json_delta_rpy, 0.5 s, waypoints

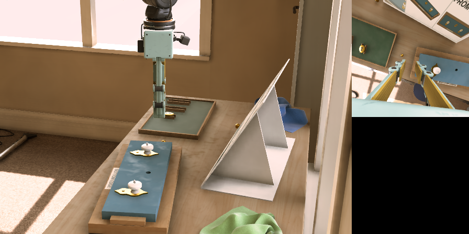R 669 320 142, 0 -1 -100, -12 -99 1, 37. Base. Camera 558 -1182 705, 10 92 -37, 99 -10 1

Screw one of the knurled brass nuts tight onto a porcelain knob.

{"arm": {"position": {"x": 15.7, "y": 46.9, "z": -76.7}, "rotation": {"roll": 0.6, "pitch": -0.2, "yaw": 1.9}}, "base": {"forward": 0.0, "left": 0.1, "turn_left": 0.0}}
